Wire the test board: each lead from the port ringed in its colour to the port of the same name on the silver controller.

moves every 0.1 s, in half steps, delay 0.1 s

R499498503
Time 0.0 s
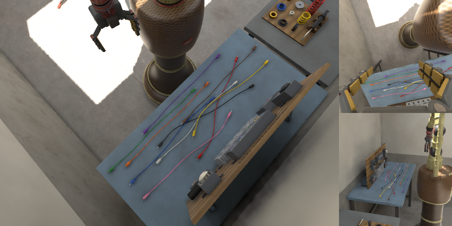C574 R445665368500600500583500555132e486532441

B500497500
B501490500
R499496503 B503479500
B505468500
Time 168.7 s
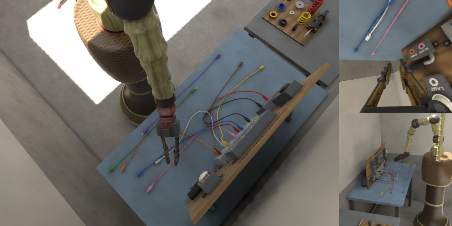C574 R492725256505557418597477490024e473585339

R422526418509542488500
R424530417509540488500
R429542421508540486500
R436556429508540486500
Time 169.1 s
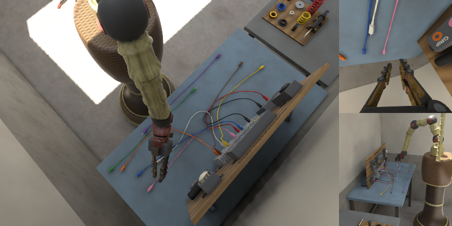C574 R477732239488563423588470462024e469591329

R451568443506534487500
R467570461504526491500
R483554480503516493500
R494524494
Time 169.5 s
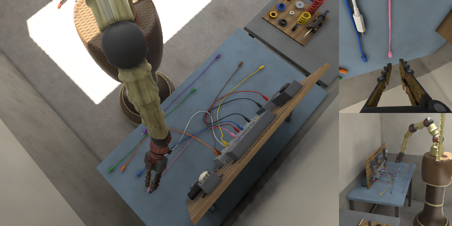C574 R469746230478567429577467445024e468603320

R500502500
hold
hold
R497512502
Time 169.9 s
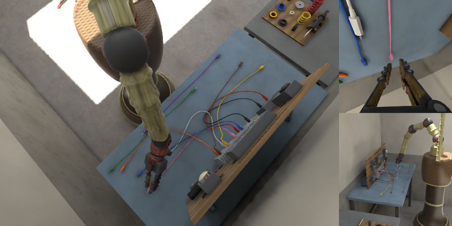C574 R469747230478567429576466445024e468604320

R495526503499502498500
R493534504
R498526501498502501500
R499518503
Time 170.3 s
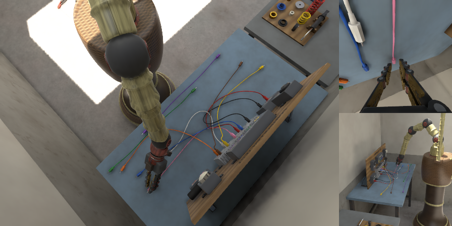C574 R468753230478567429576466444024e469610319

R500512504500500500476
R499506503
R499504503
R499506503
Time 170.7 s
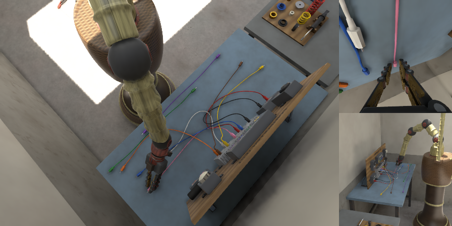C574 R469755230477566429576466444024e469612318

hold
hold
hold
hold
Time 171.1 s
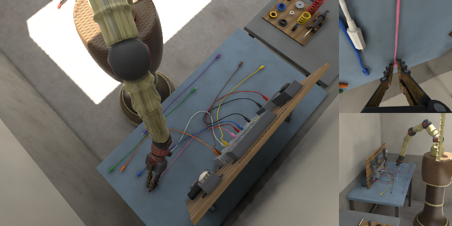C574 R469755230477566429575466444013e469612318

R501482506501494502500
R505460511502488503500
R508442514502476503500
R513438518503468505500
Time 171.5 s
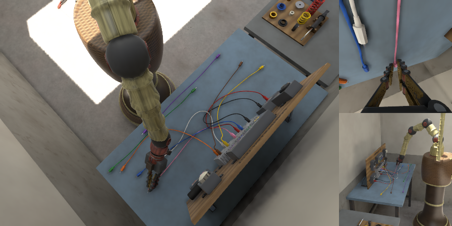C574 R470749231482567428580468450012e467606320

R518446526504462507500
R529454529503460510500
R536466532503460510500
R540472534503460510500
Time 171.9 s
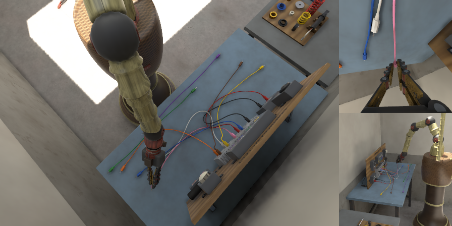C574 R475740236498568427593474473012e463596325

R541476536502460508500
R542478538501460509500e492484521
R542482538501460509500e494486520
R544484539501460509500
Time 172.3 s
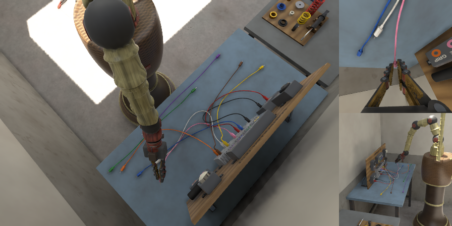C574 R483736244513569429598481499012e461591330

R545482536500460507500
R546486538498460508500
R546488538498460508500
R549488534498460508500
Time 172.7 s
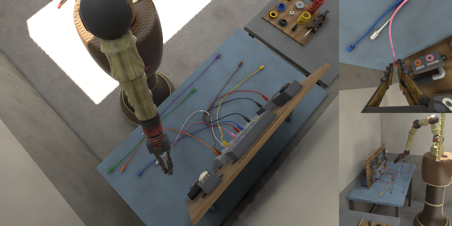C574 R492734251527570434596487526012e461587333

R549490531498460508500
R553492526495460508500
R556496522495460508500
R558502514495460508500
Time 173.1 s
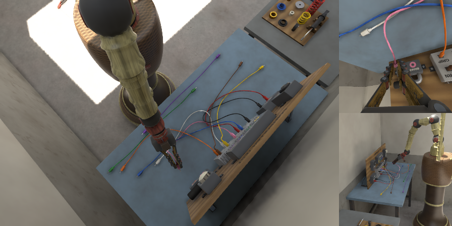C574 R503733257540570441586494551012e462586333

R558508502494460506500
R555514495494462506500
R554518486497472502500
R551520483498484501500
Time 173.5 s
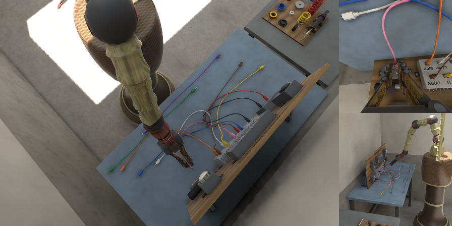C574 R514736256550570450571499570012e465590329

R533512489
hold
R499494503
hold
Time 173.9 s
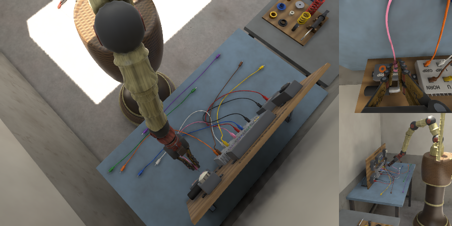C574 R519738254552570451569500572012e467593327

hold
hold
R508498493
R513498487
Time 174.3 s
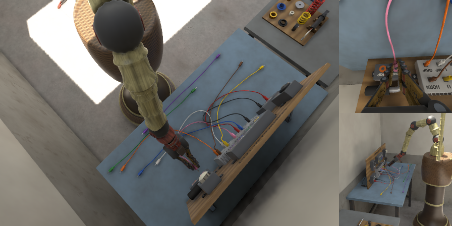C574 R519738254552570451569499572012e467593327

R516498483
R513496487
R512494488
R511494491
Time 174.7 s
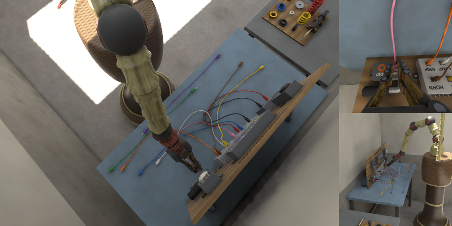C574 R522738251552570451569499572012e468594326

R508494493
hold
R504494495
hold
